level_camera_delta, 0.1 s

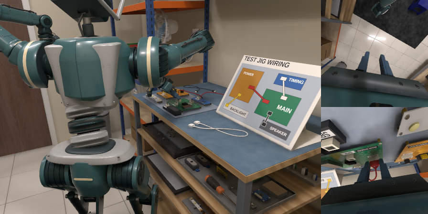R 73 381 1238, 65 70 29, -43 2 90, 27. L -549 182 1181, 0 100 -1, -77 -1 -64, 30. Base. Camera 424, -1 33 94, 100 4 0

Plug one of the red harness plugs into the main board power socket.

R500498501500500500473 L500500500 B500500500
